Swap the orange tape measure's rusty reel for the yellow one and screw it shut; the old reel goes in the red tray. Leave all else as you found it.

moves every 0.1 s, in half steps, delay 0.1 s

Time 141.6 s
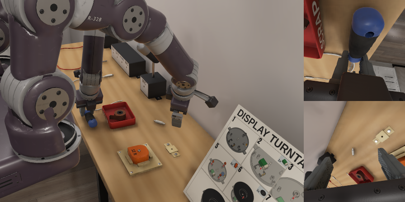C532 R526645473503583555474554420094e487550407 L442680519480588542410500457026e455559495

L497504499
L499504498
L499504498
L499502498
L499502498
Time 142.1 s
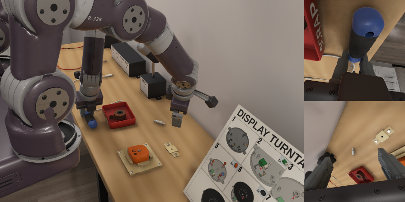C532 R526645473503583555474554420094e487550407 L442681519480588542410500457026e455561496

L499502498
L499502498
L499498498
hold
hold
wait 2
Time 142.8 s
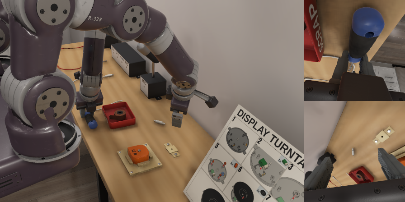C532 R526645473503583555474554420094e487550407 L442681519480588542410500457026e455561496

hold
L498498501502500499530
L498494501
L499478496500502500500
L502460492
L499444488
L496436486
